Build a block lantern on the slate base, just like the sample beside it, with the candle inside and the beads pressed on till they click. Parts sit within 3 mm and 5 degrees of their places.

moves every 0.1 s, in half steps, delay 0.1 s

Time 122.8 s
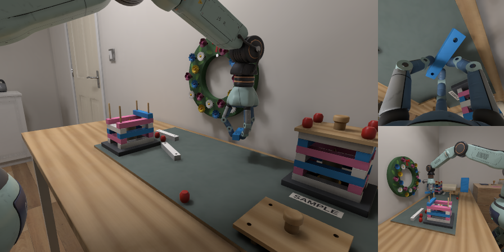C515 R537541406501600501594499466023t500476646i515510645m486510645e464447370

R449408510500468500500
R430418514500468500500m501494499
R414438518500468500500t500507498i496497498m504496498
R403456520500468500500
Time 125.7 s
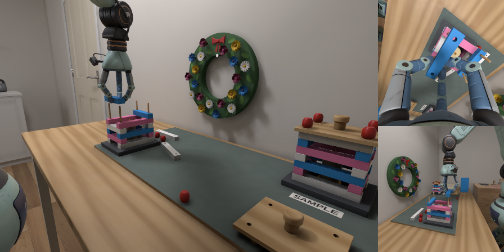C515 R438524421494600502571504570021t500476647i513510644m489510645e413406361

R500548500
R500552500
R500550500i498497499m502496498
R500534500t500504498i502499500m498498500
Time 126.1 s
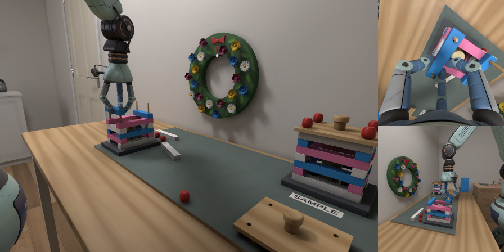C515 R438534421493600501571504570021t500476647i513510644m489510644e417410367

R500516500t500498499i509503502m490503501
Rt500494500i513505503m485505502
Rt500493500i513505502m485506502
Ri508504501m491504501
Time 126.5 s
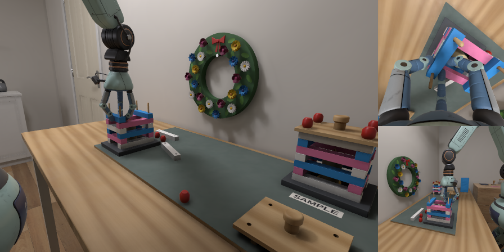C515 R438538421493600501571504570032t500473646i520512646m481512645e417411368

Rt500498500i503502500
Rm499500500
hold
R500496500
R500472500500502500500
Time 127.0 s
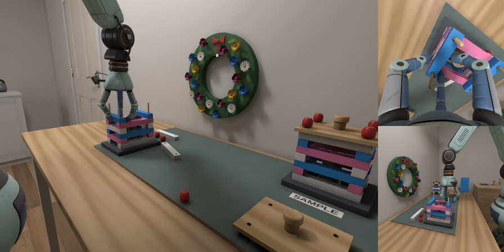C515 R438538421494600501571504570047t500468647i527516646m473515646e417410368

R504446500499504498500
R519424496499508498500
R538420495499512498500
R569444492499514498500
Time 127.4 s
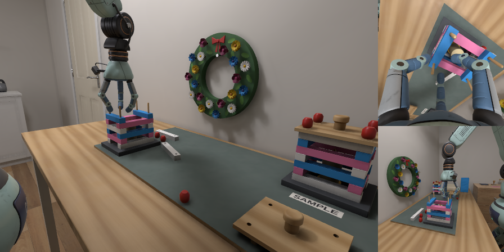C515 R441525420495600502575503566047t500468647i527516646m473515646e414406360

R593482490499514498500
R603514488498514497500
R601532487498514497500
R597544489498514497500
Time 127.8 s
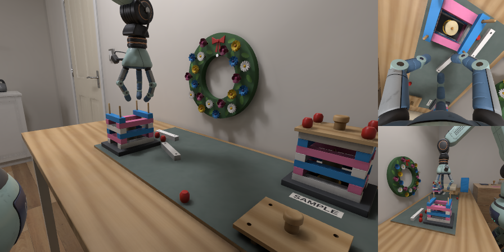C515 R461523418496600501581502558047t500468647i527516646m473515646e422410363

R591554491498514497500
R578570491500514496500
R564584492500514496500
R543592495500512496500
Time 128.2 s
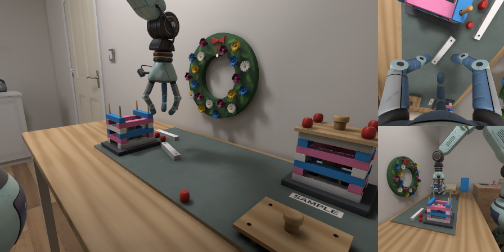C515 R479535416498600501587502549047t500468647i527516646m473515646e434419370

R524592498500512496500
R509576500
R503554501499504498500
R500526500
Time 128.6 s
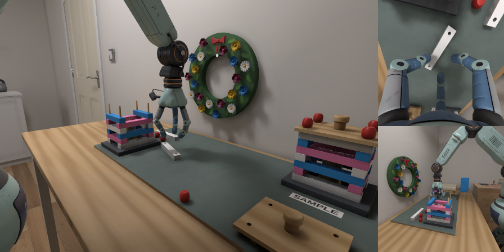C515 R484553415499600500590501543047t500468647i527516646m473515646e441427376

hold
hold
hold
hold
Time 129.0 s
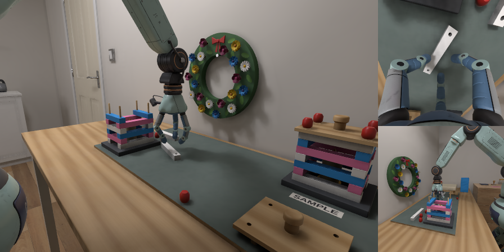C515 R484555415500600500591500542047t500468647i527516646m473515646e442428376

R496528497
R494554497t500505500i496498500m504498500
R495550498
R498530501t500505500i496498500m504498500
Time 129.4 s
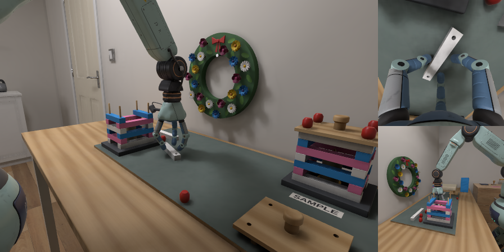C515 R483563415500600500591500542041t500472647i524514646m475514646e444432379

R499514498t500505500i496497500m504498500
Rt500505500i496497500m504498500
Rt500505500i496498500m504498500
Rt500501500i496497500m504498500
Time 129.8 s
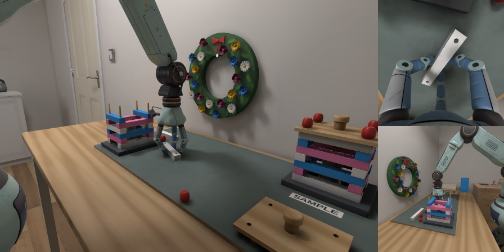C515 R483565415500600500591500542032t500476647i521512647m479512647e445433379

Ri500499500m504497500
Ri501500500m504497500
Rm505497500
Ri499499499m501499499
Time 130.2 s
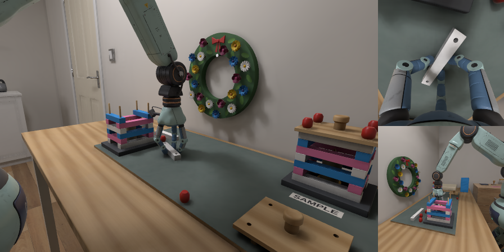C515 R483565414500600500591500542030t500476647i520512647m482511647e445433379

R500498500502502499500t500505498i494496498m505497497
R498480501502506499500t500509497i491494496m509494495
R498458501500512500500m507494497
R498448501501522502500m506495497
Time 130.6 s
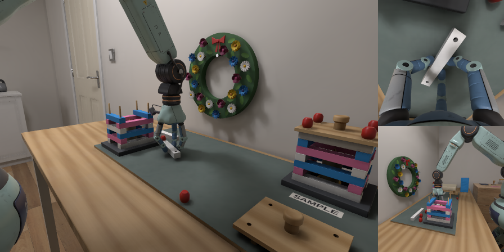C515 R483560415500600500592499538023t500477647i515510645m487510645e443430378

R496448500501530502500m503495498
R492450502500534500500m504495498
R489450504498536501500
R486452503498536501500
